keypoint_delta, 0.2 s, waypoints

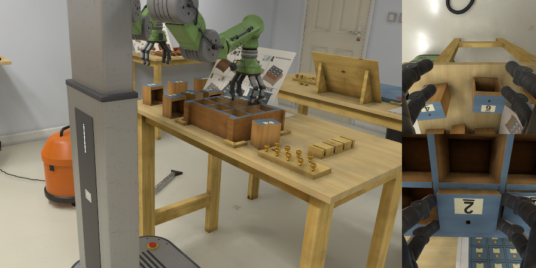R 181 329 1400, 0 100 0, -66 0 75, 74, tips 19 -45 146, 18 45 147, -18 44 147, -18 -47 147. L -204 272 1844, 0 100 -1, 80 1 59, 87, tips 18 52 146, 18 -52 147, -18 -52 147, -18 52 147. Base. Camera 435, 1 32 95, 100 -4 0

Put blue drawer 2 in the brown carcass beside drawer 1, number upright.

R500494500508500491492500509t500494500i500507500m500507500r500497500 L599520520498499497506501503t500500500i500501499m500501499r500499499 B501500500
